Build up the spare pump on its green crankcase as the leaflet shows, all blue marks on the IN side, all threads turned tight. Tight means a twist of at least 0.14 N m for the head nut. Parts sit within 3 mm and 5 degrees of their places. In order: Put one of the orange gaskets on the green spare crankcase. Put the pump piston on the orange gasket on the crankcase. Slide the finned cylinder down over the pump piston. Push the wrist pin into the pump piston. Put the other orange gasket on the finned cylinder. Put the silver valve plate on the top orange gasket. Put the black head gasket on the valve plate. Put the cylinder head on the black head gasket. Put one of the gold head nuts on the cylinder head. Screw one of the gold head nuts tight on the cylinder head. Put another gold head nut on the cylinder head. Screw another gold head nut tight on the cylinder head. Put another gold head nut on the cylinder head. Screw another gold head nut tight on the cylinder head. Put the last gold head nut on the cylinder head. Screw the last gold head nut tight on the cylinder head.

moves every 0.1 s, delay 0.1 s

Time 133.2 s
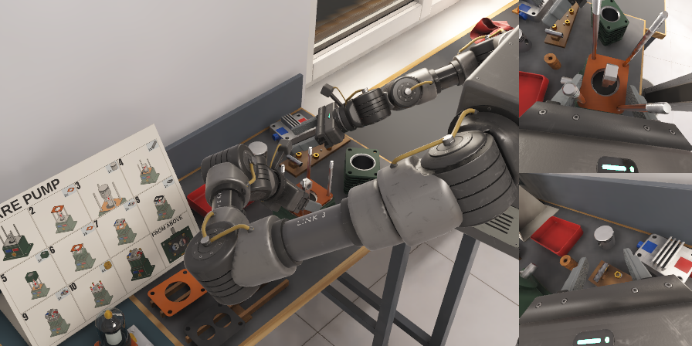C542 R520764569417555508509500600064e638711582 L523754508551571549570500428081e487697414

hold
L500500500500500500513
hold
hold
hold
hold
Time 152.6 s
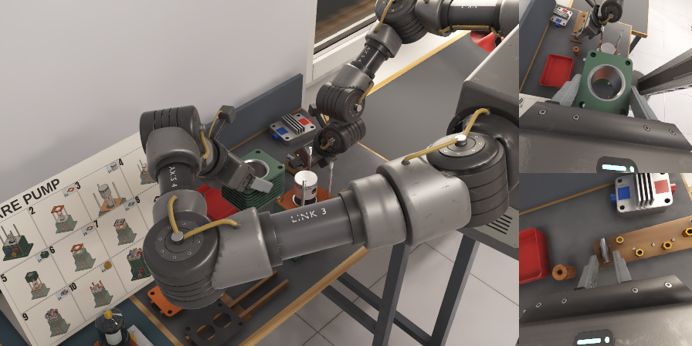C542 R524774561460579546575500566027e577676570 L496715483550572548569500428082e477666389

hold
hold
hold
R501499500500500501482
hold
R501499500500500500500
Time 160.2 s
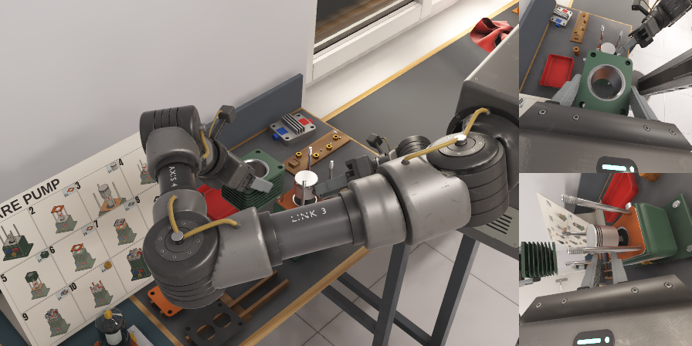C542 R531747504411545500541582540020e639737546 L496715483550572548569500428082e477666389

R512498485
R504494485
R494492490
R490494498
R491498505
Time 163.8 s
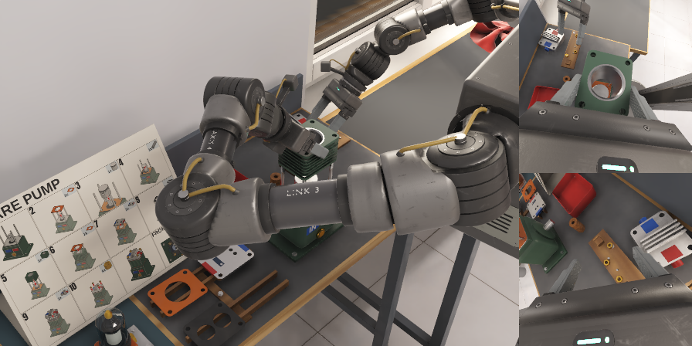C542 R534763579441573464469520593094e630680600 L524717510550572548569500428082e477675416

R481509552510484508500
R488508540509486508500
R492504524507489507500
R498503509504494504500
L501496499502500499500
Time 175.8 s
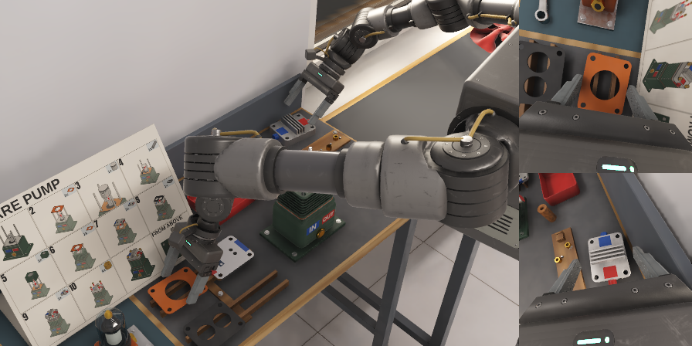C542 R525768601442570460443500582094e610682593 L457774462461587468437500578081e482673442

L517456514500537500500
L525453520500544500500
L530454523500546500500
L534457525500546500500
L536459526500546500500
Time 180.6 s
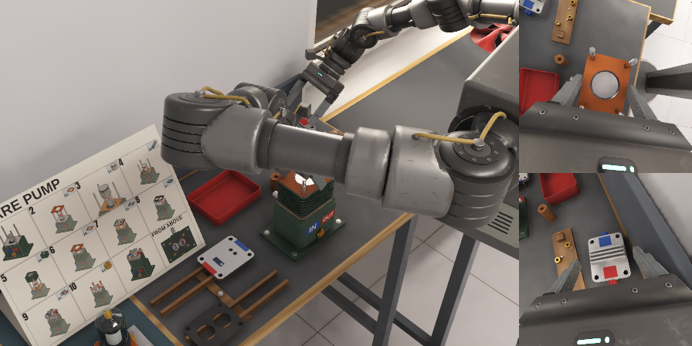C542 R525768601441570460443500582094e610682593 L525739510535587535569500428082e477650436

hold
hold
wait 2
L498487498
L496474496500499500500
L492465494500492500500
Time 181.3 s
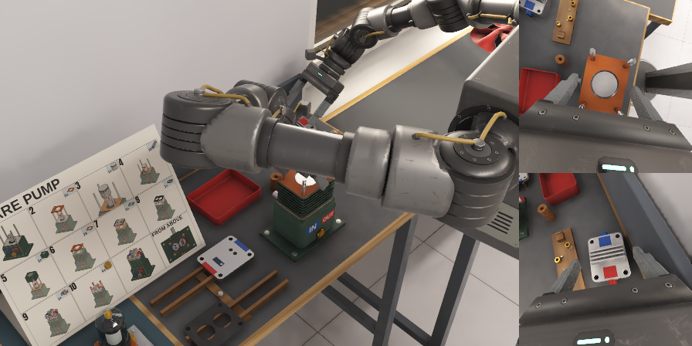C542 R525768601442570460443500582094e610682593 L524736510535587535569501428094e477649435

L489465493500482500500e497474481
L482472492499469501500
L476482491498460501500
L471493489498456500500
L469500488499454500500
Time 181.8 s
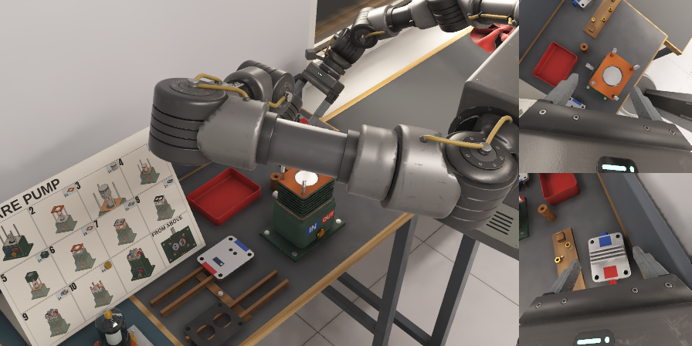C542 R525767601441570460443500582094e610682593 L516723506516588545594500466094e475638426

L467506485498453500500e502493505
L468511484498454500500e504492515
L469516484498454500500e506495524
L471522484498454499500e508502532
L472527484498453499500e510505537
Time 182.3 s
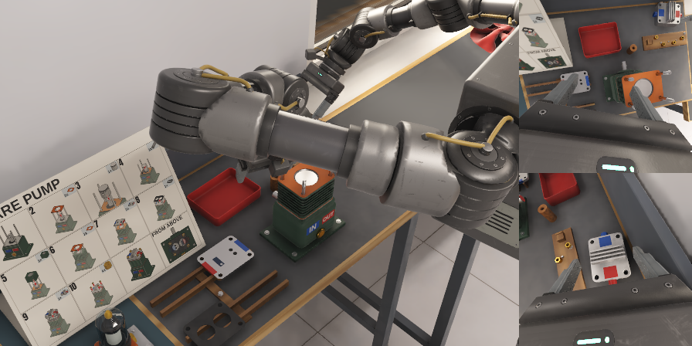C542 R525767601441570460443500582094e610682593 L500727497480589541589500545094e476635429

L473530483498453499500e512510540
L476533484498454499500
L478536485498454499500
L481539487498454498500
L484540488499453498500
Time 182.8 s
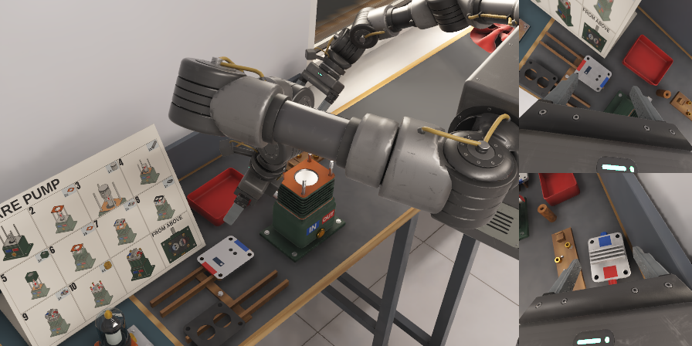C542 R525768601441570460443500582094e610682593 L488742490461590516537499593094e480642446

L487542491499454498500
L490543493500454498500e513536520
L493542495500456498500
L495539496501459498500
L497529496501469499500
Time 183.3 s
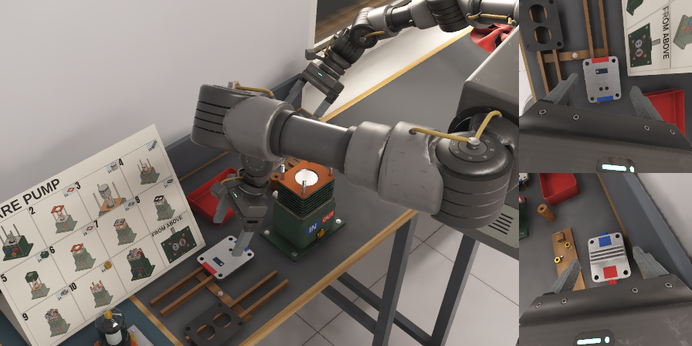C542 R525768601441570460443500582094e610682593 L482765486466592481452501588094e486660456

L498519497501479499500
L499509498501490500500
L500503499
hold
hold
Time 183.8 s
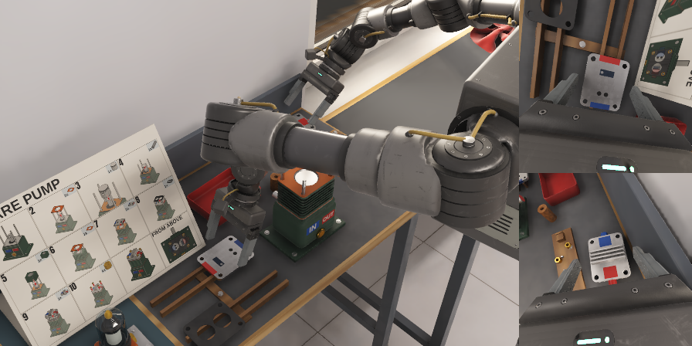C542 R525768601441570460443500582094e610682593 L481772485473593474431500572094e489669458

hold
L498506499
L497511498
L498513498
L499511499
hold
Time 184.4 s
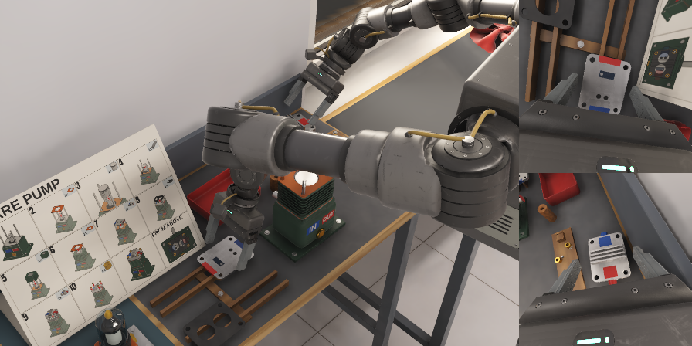C542 R525768601442570460443500582094e610682593 L480775484473593474431500573094e490671458

hold
L500500500
L500500500500500500482
hold
hold
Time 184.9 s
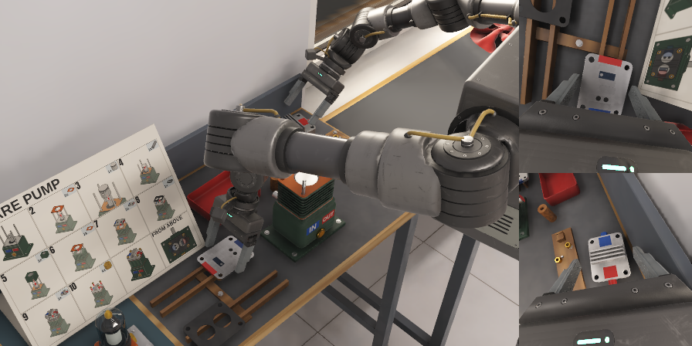C542 R525768601441570460443500582094e610682593 L480777484473593474431500573090e490673458

hold
hold
L500500500500500500494
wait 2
L500488500500506500500
L501474501500513500500
L503457502500526500500
L509446502500537500500e484453487
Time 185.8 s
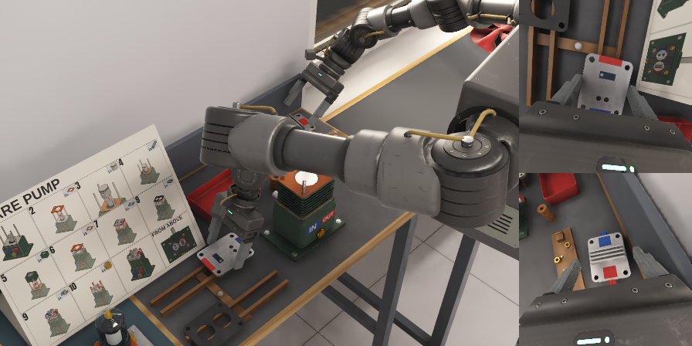C542 R525768601442570460443500582094e610682593 L480773484471593477437500578082e488669457

L514442503499544500500e486447487
L519443504499546500500e489449487
L522448506499546500500e492456485
L525453508500546500500e493461482
L527458510500547500500e495466482
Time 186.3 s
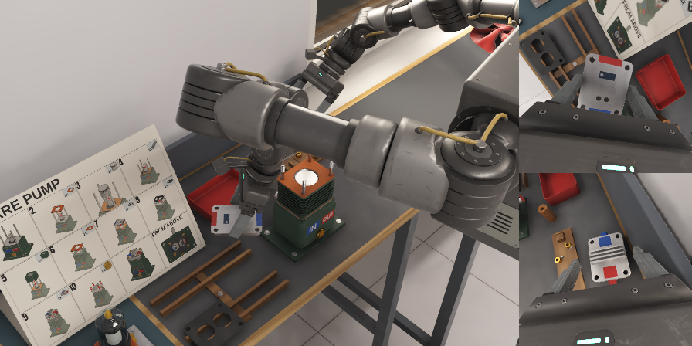C542 R525767601441570460443500582094e610682593 L488746486462593502506500600082e482645449

L529461511500547500500e494470478
L531466513500547500500e494477477
L532471515500547499500e495484478
L533477518500547499500
L532482520500547499500
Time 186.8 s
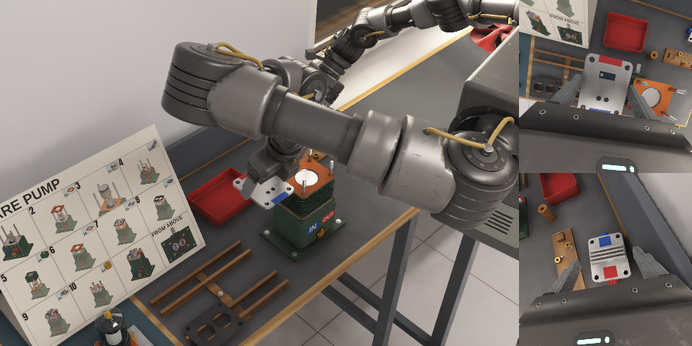C542 R525768601441570460443500582094e610682593 L502728492476593529577501563082e479632439

L532488521500547500500
L531492521500546500500
L530498522500547499500e500509504
L528502523501547499500e503509511
L523507522501546499500e505510517
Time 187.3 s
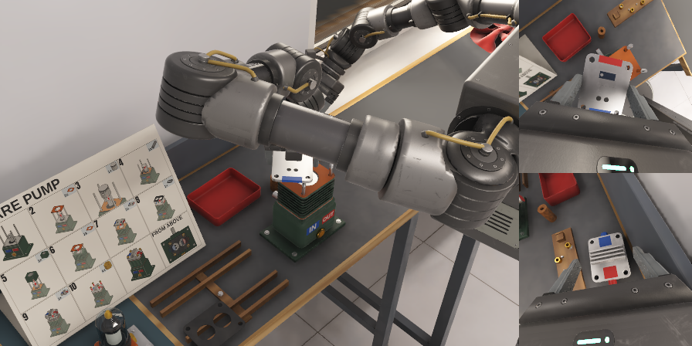C542 R525768601442570460443500582094e610682593 L518722503504593536599501486082e478633435

L519510518500543499500
L511510511500532500500
L506509505501521500500
L502505501501510500500
L500501499
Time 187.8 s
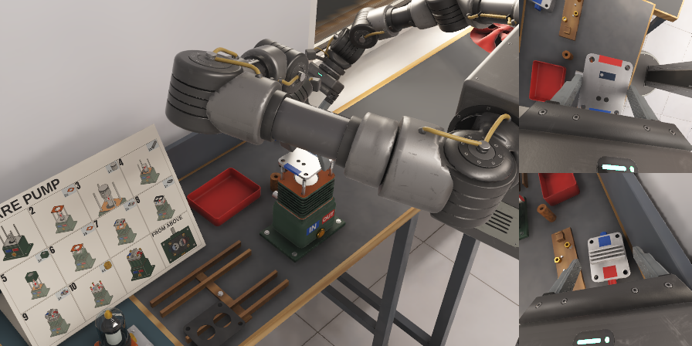C542 R525768601442570460443500582094e610682593 L526727511526593526571500430082e480638443

hold
hold
hold
L500499500
L500500500
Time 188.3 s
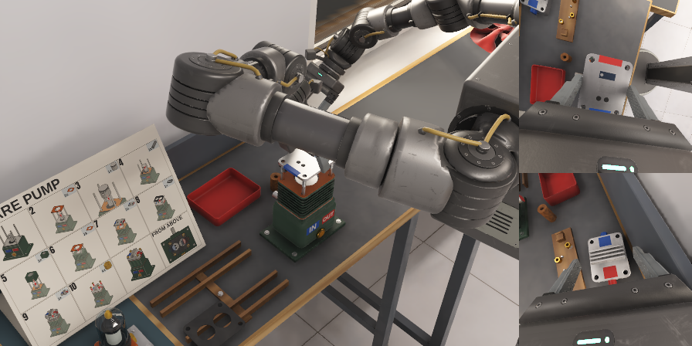C542 R525768601442570460443500582094e610682593 L526728511527593526569500428082e480638443

L500502499
L500504499
L500504499
L500503500
L500503500
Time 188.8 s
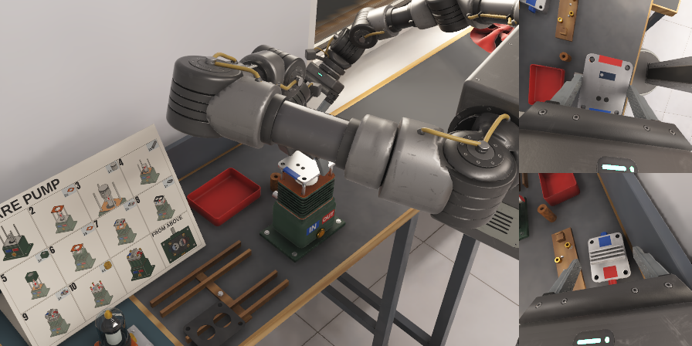C542 R525768601442570460443500582094e610682593 L525730511527593526569500428082e480640443

hold
hold
hold
L500506500
L500513500
L500516499
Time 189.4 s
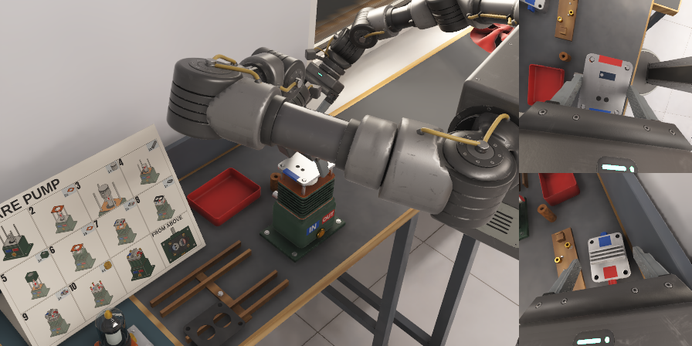C542 R525768601441570460443500582094e610682593 L525732511527593526569501428082e480641443

L500513499
L501510499
L501507499
hold
hold
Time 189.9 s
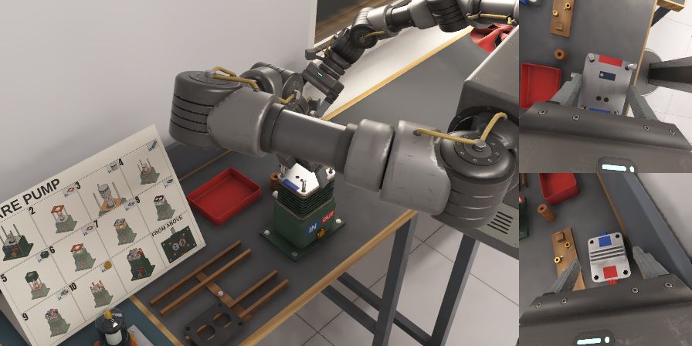C542 R525768601442570460443500582094e610682593 L526739511527593526569500428082e480647444

hold
L500500500500500500512
hold
hold
hold
hold
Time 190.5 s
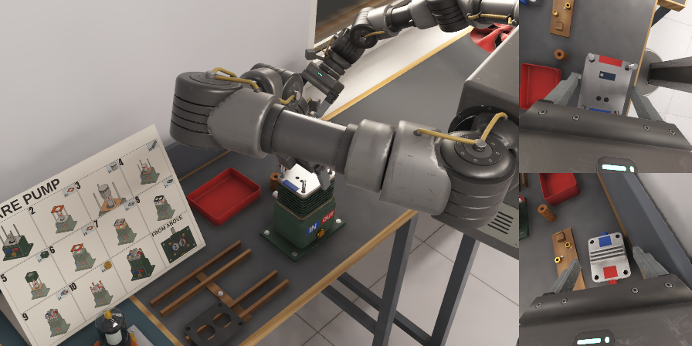C542 R525768601441570460443500582094e610682593 L526739511527593526569500428094e480647444

hold
L498487498
L496473495
L487467488e495471482
L479474479e491477470
L470490469501500499500e488491458
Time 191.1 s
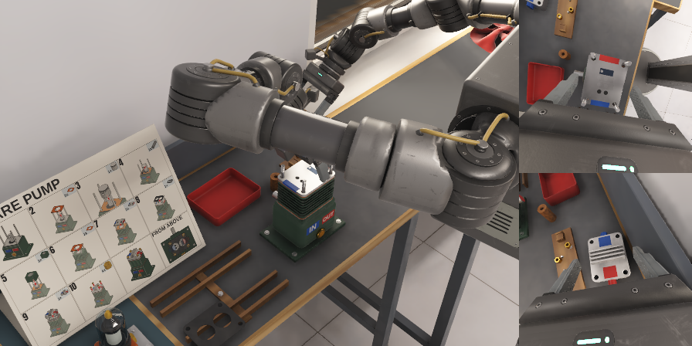C542 R525768601441570460443500582094e610682593 L523731509527593526569501428094e479640441

L465508462
L464520458501501498500
L466525458501501498500
L468529458502500498500
L470531458
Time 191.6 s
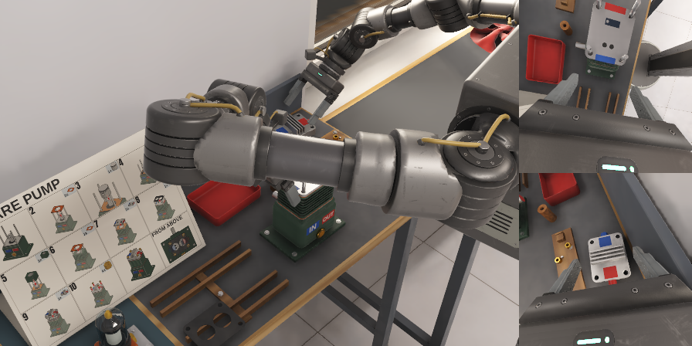C542 R525768601442570460443500582094e610682593 L509733492528592527569500427094e473642417

L471532459501500499500
L472533459501500499500e502514465
L473533459502500498500
L474534458502500498500
L475534458502500498500
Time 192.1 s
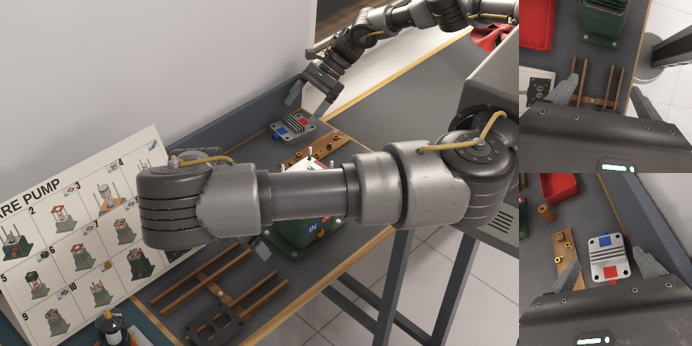C542 R525767601441570460443500582094e609682592 L494749471531590530569501427094e474651397

L475533458501500498500
L474532458501500498500
L475530459502500498500
L479526465502500498500
L484519474502500498500
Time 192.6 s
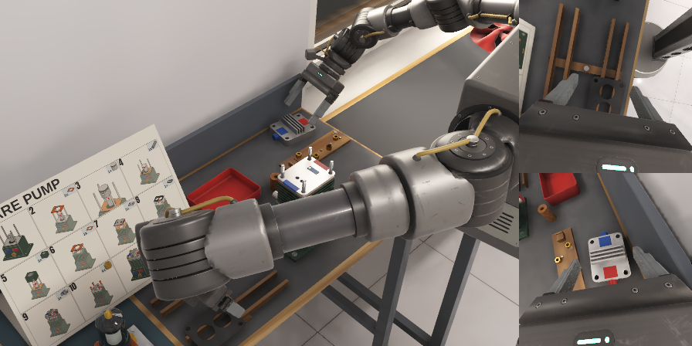C542 R525768601441570460443500582094e609682592 L480767447535588533568500427094e477660385

L491510486
L497503495
hold
hold
hold
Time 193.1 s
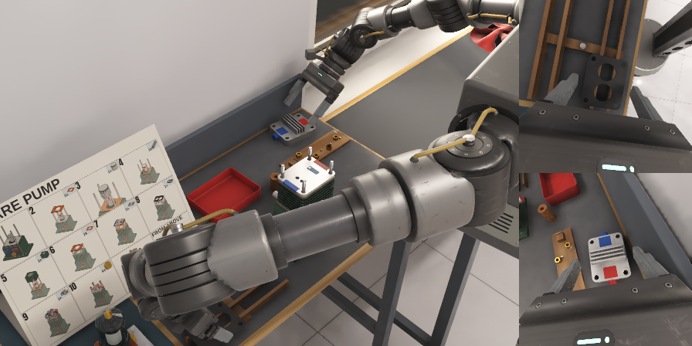C542 R525768601441570460443500582094e609682592 L476772440537586534568500427094e478663383

hold
L502506501
L504512502500499500500
L504514503
L502511502
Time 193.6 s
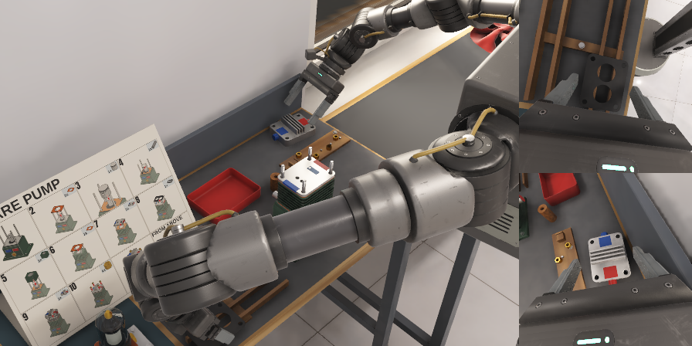C542 R525768601441570460443500582094e609682592 L477774440537587534568500427094e478664384

L501506501
hold
L500500500
L500500500500500500484
hold
hold
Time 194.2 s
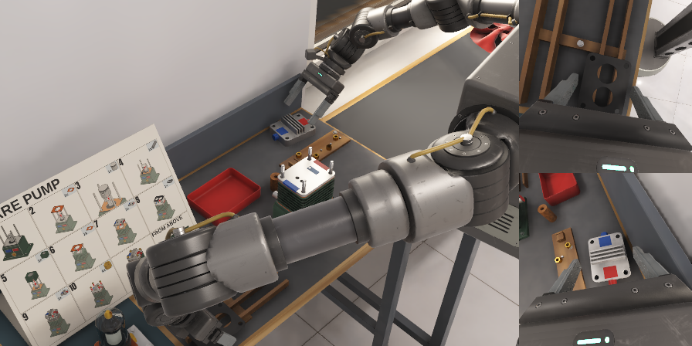C542 R525768601441570460443500582094e609682592 L477777441536587535569500427094e478667385

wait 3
L500500500500500500496
hold
hold
L503489503
L505477508
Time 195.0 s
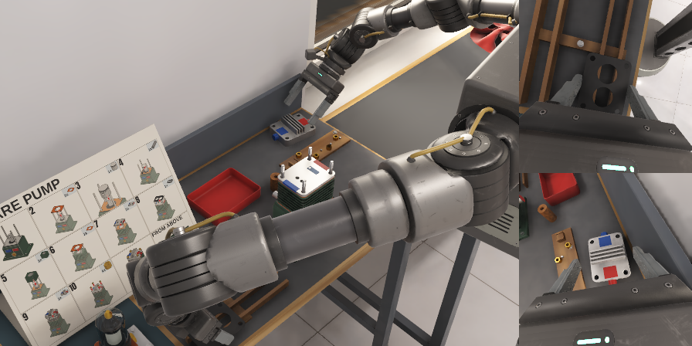C542 R525768601441570460443500582094e609682592 L478777441536587534569500427081e478667385

L511466520
L518461530500500499500
L523458536500501498500e495479508
L524458536e495478511
L524458537501500498500e495481512
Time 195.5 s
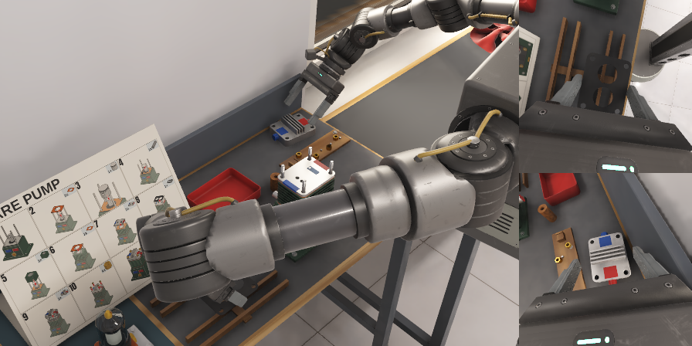C542 R525768601441570460443500582094e609682592 L485759453537586535569499427081e477658385

L525458537501500498500e495483514
L527460536e496484517
L528461537e495483521
L529463538500500499500e495482525
L529465539
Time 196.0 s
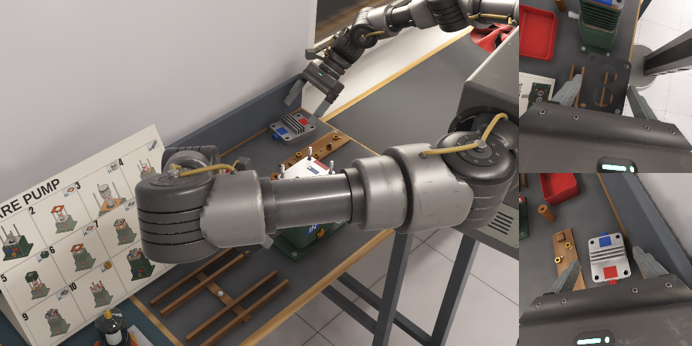C542 R525767601441570460443500582094e610682593 L498739472539585535569499427081e474648392

L531468540
L532472541
L534477543500500501500
L535482545500500502500
L535493545500500502500e507493555
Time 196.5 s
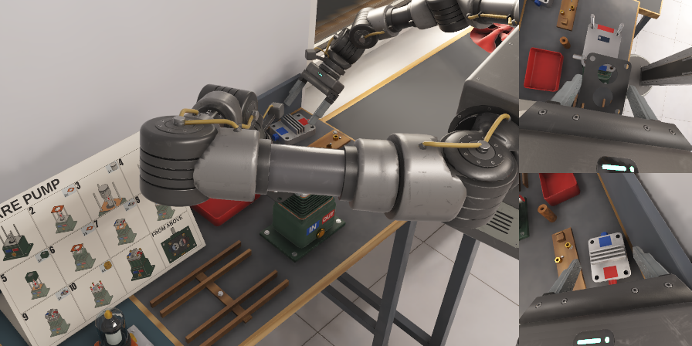C542 R525768601442570460443500582094e610682593 L513725494538586535569499427081e473642411

L532502543500500502500
L522511531
L512514517
L504511505
hold
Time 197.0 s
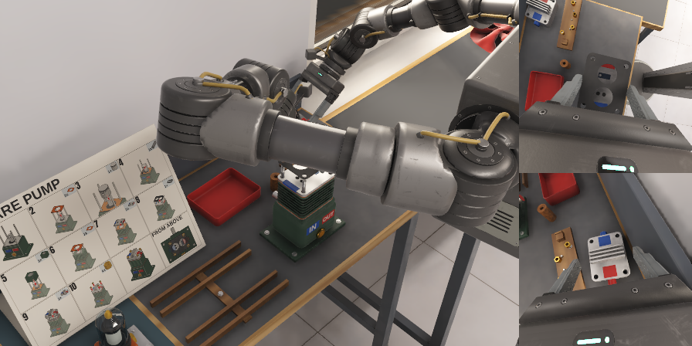C542 R525768601441570460443500582094e610682593 L525728510537587534569500427081e476642433

hold
hold
hold
hold
hold
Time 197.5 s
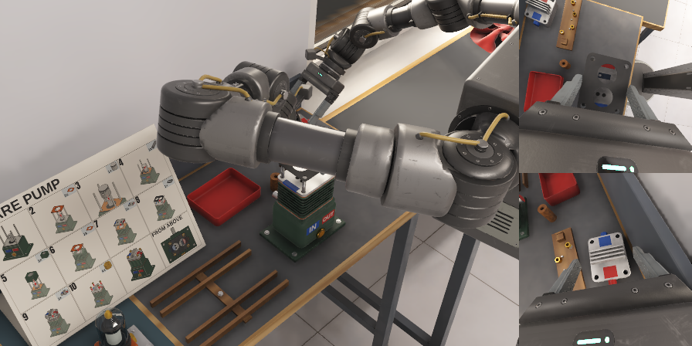C542 R525768601441570460443500582094e610682593 L525728510537586535569500427081e476643433

hold
L500501500
L500503501
L500505501
L500506500
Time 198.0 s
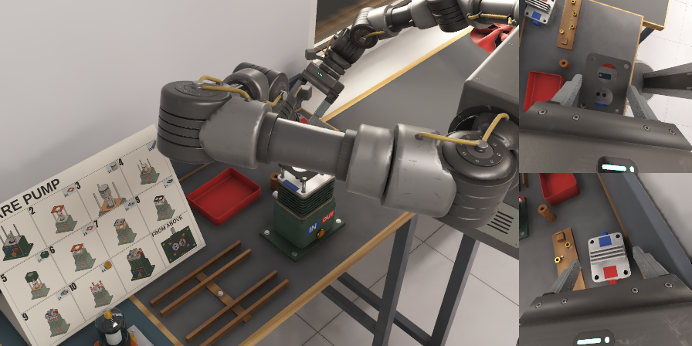C542 R525768601441570460443500582094e610682593 L525729510537586535569500427081e476644434

L500506500
L500505500
L500505500
L500505500
L500506500
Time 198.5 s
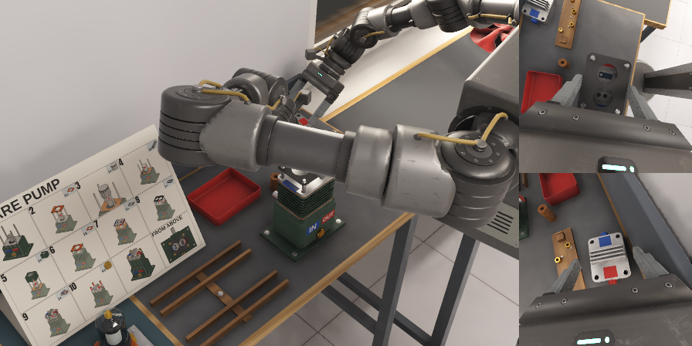C542 R525768601441570460443500582094e610682593 L525732510537586534569500427081e476646434

L500505500
L500505499
L500505499
L501506500
L501506500
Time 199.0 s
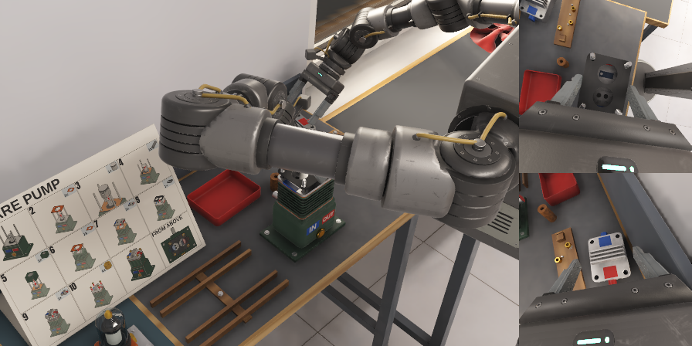C542 R525768601441570460443500582094e610682593 L525735510537586535569500427081e476648434

L500506500
L500505500
L500504500
hold
hold
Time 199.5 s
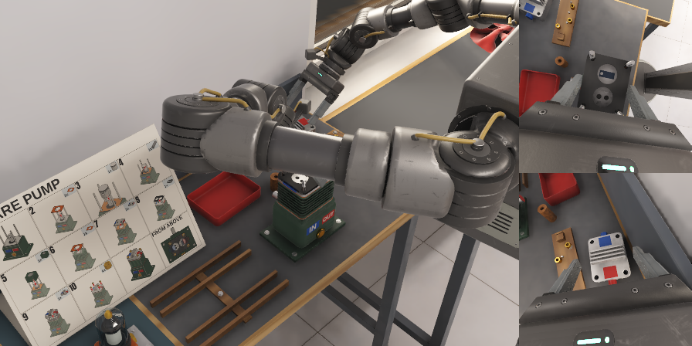C542 R525768601441570460443500582094e610682593 L525737510537586535569500427081e476650435

hold
L500500499500500500513
hold
hold
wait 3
R496506498 L498488498
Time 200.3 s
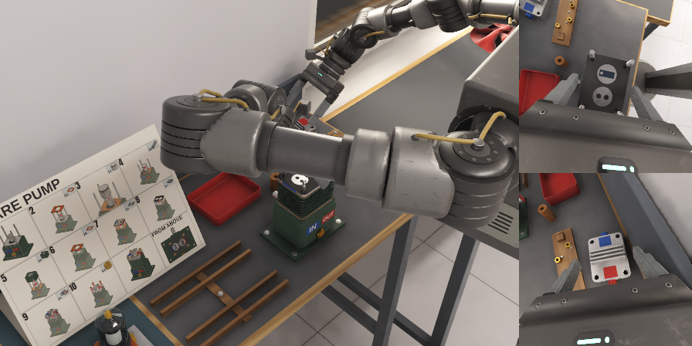C542 R525768601441570460443500582094e610682593 L525737510537586535569500427094e476650435

R493513495 L495476496500499500500
R493518494 L491470493501495500500
R496518497 L488475489501491499500
R498517498 L480484483502486498500
R498514499 L472495478503483498500
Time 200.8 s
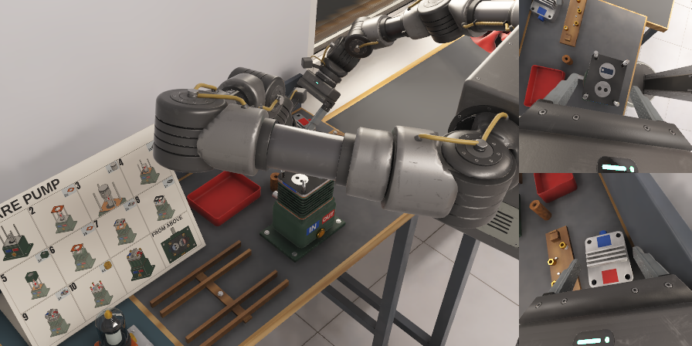C542 R523773600442570459443500582094e604687587 L522729508535586537572500431094e475644428

R499509499 L466502475504481498500e494505449
R499503499500500500480 L463505474504481498500
L462507474504481498500
L462509474504481499500
L462511475504481499500
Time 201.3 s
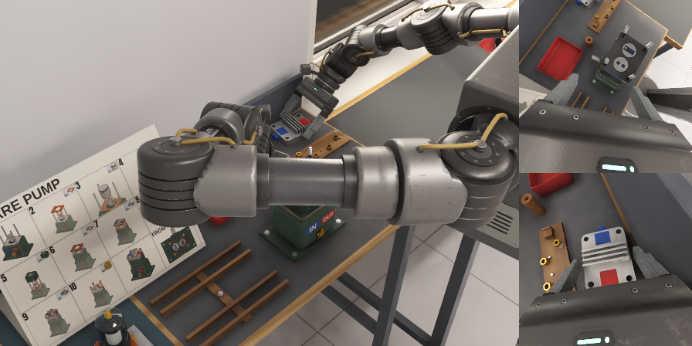C542 R522778599442570459443500582093e601691583 L505728495523582552591501459094e473647403

L461511476504481499500
L460511476504481499500
L462510477504481499500
R500500500500500500490 L465509478504481499500e509506469
L469507481504482499500
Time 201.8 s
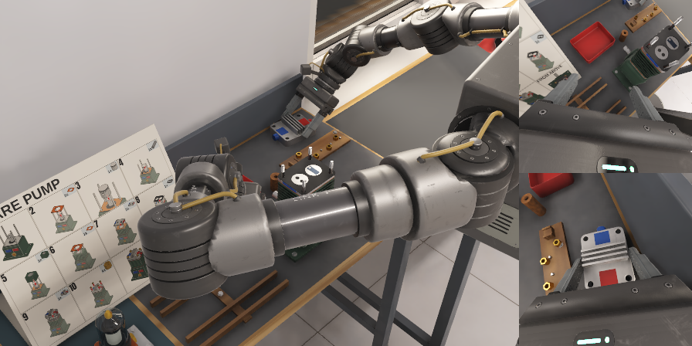C542 R522778599442570459443500582082e601691583 L486733482505578563600501491094e477654381

L477504487503485500500
L486502492502488500500
L494501497501493500500
L498500499
hold
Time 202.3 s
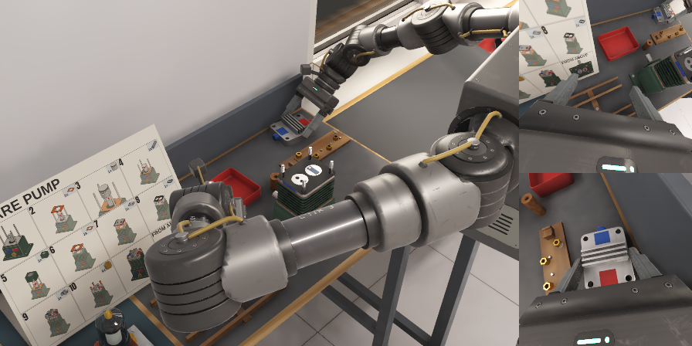C542 R522778599442570459443500582082e601691584 L475735475490575566599500515094e480655373

hold
hold
hold
R499500501
hold
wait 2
